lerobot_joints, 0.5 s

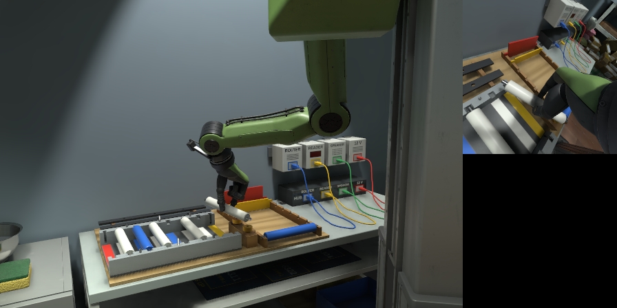R joints -13 27 97 -97 128, 298 -402 100, 16 7 -98, -54 -83 -14, 10, tips 15 30 124, 15 64 125, 7 45 63, -10 42 56. Torso joints 925. Base. Camera 66 615 437, 21 -96 -18, -98 -20 -3
{"j1.pos": -12.7, "j2.pos": 26.5, "j3.pos": 96.7, "j4.pos": -96.6, "j5.pos": 128.4, "grip.pos": 10, "thumb_x.pos": 14.9, "thumb_y.pos": 29.6, "thumb_z.pos": 124.4, "index_x.pos": 15.1, "index_y.pos": 63.9, "index_z.pos": 125.4, "middle_x.pos": 6.6, "middle_y.pos": 45.2, "middle_z.pos": 63.3, "ring_x.pos": -10.1, "ring_y.pos": 42.3, "ring_z.pos": 56.4, "t1.pos": 924.8, "forward.pos": 0.0, "left.pos": 0.0, "turn_left.pos": 0.0}

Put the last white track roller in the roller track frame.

{"j1.pos": 1.9, "j2.pos": 20.2, "j3.pos": 81.1, "j4.pos": -105.2, "j5.pos": 137.1, "grip.pos": 0, "thumb_x.pos": 16.1, "thumb_y.pos": 43.5, "thumb_z.pos": 120.4, "index_x.pos": 17.3, "index_y.pos": 50.6, "index_z.pos": 121.3, "middle_x.pos": 6.5, "middle_y.pos": 44.7, "middle_z.pos": 63.6, "ring_x.pos": -10.0, "ring_y.pos": 41.5, "ring_z.pos": 57.0, "t1.pos": 924.9, "forward.pos": -0.3, "left.pos": 0.0, "turn_left.pos": 0.0}
